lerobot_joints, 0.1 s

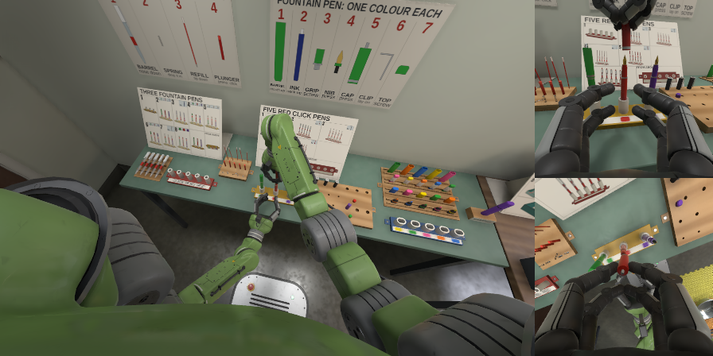R joints -33 12 51 41 132 132 -83, 507 77 175, 0 0 -100, -39 -92 0, 10, tips 19 -13 146, 18 13 146, -18 6 144, -18 -6 144. L joints -32 -17 -7 81 28 45 46, 457 81 64, 99 -15 -2, -15 -99 0, 25, tips 18 20 147, 18 -21 146, -18 -20 146, -18 21 147. Torso joints 805. Base. Camera 99 16 839, 51 11 -86, 22 -98 0
{"right_j1.pos": -32.7, "right_j2.pos": 12.0, "right_j3.pos": 51.3, "right_j4.pos": 41.2, "right_j5.pos": 131.9, "right_j6.pos": 131.7, "right_j7.pos": -82.5, "right_grip.pos": 8, "right_thumb_x.pos": 18.5, "right_thumb_y.pos": -13.1, "right_thumb_z.pos": 146.1, "right_index_x.pos": 18.4, "right_index_y.pos": 12.8, "right_index_z.pos": 145.8, "right_middle_x.pos": -18.4, "right_middle_y.pos": 6.0, "right_middle_z.pos": 144.3, "right_ring_x.pos": -18.4, "right_ring_y.pos": -6.0, "right_ring_z.pos": 144.0, "left_j1.pos": -32.3, "left_j2.pos": -17.2, "left_j3.pos": -7.0, "left_j4.pos": 81.3, "left_j5.pos": 27.9, "left_j6.pos": 45.4, "left_j7.pos": 45.7, "left_grip.pos": 20, "left_thumb_x.pos": 18.2, "left_thumb_y.pos": 20.4, "left_thumb_z.pos": 146.9, "left_index_x.pos": 18.4, "left_index_y.pos": -20.6, "left_index_z.pos": 146.4, "left_middle_x.pos": -18.4, "left_middle_y.pos": -20.4, "left_middle_z.pos": 146.5, "left_ring_x.pos": -18.4, "left_ring_y.pos": 20.5, "left_ring_z.pos": 146.6, "t1.pos": 805.3, "forward.pos": 0.0, "left.pos": 0.0, "turn_left.pos": 0.0}

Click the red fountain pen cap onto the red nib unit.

{"right_j1.pos": -32.8, "right_j2.pos": 12.1, "right_j3.pos": 51.1, "right_j4.pos": 41.1, "right_j5.pos": 132.0, "right_j6.pos": 131.5, "right_j7.pos": -82.3, "right_grip.pos": 0, "right_thumb_x.pos": 18.5, "right_thumb_y.pos": -4.7, "right_thumb_z.pos": 142.9, "right_index_x.pos": 18.4, "right_index_y.pos": 1.0, "right_index_z.pos": 141.0, "right_middle_x.pos": -18.4, "right_middle_y.pos": 0.0, "right_middle_z.pos": 141.6, "right_ring_x.pos": -18.4, "right_ring_y.pos": 0.4, "right_ring_z.pos": 141.5, "left_j1.pos": -32.3, "left_j2.pos": -17.2, "left_j3.pos": -7.0, "left_j4.pos": 81.3, "left_j5.pos": 27.9, "left_j6.pos": 45.4, "left_j7.pos": 45.7, "left_grip.pos": 19, "left_thumb_x.pos": 18.2, "left_thumb_y.pos": 20.3, "left_thumb_z.pos": 147.0, "left_index_x.pos": 18.4, "left_index_y.pos": -20.8, "left_index_z.pos": 146.3, "left_middle_x.pos": -18.4, "left_middle_y.pos": -20.3, "left_middle_z.pos": 146.5, "left_ring_x.pos": -18.4, "left_ring_y.pos": 20.4, "left_ring_z.pos": 146.7, "t1.pos": 805.3, "forward.pos": 0.0, "left.pos": 0.1, "turn_left.pos": 0.0}
